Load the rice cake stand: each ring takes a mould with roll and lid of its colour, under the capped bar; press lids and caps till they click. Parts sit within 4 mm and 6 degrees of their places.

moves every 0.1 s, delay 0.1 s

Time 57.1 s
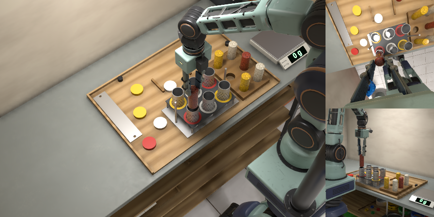C556 R507758447500600499579500561034e576653406

R500507500
R500510500
R500522500
R500535500
R500540500
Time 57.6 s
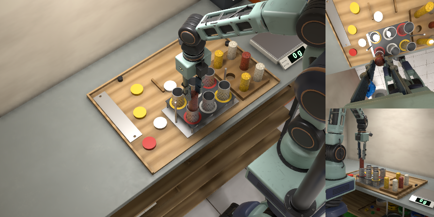C556 R507765447500600499579500561034e574653409

R500539500
R500528500
R500515500
R501505500
hold
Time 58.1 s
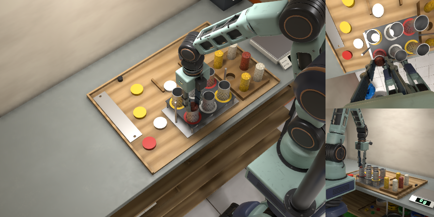C556 R507783447501600499579500561034e567656415

R500500500
hold
R500500500500500500512
R500499500
hold
hold
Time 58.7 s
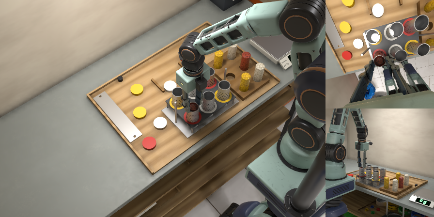C556 R507783447500600499579500561045e567656415

hold
hold
hold
R503494502
R509488506500500500503
R521487515
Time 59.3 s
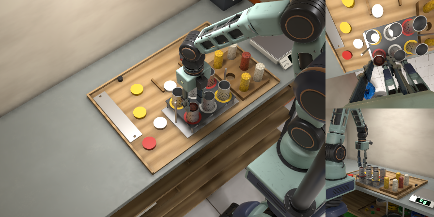C556 R508781447500600499579500561046e568656415

R533491523
R540495528
R542497529
R542499530
R543501530
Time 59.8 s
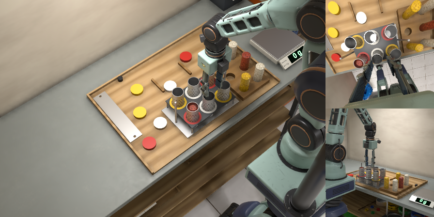C556 R527777461500600499579500561049e576654412

R542502530
R541503529
R542503530
R542503530
R541504529501500500500
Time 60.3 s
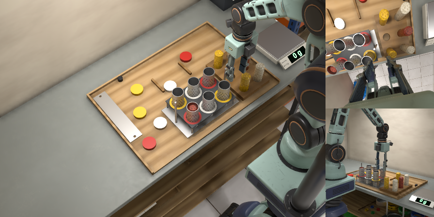C556 R550778478500600499579501561049e580654416

R541505529
R541506529
R538508527
R528509520e508505518
R517509512
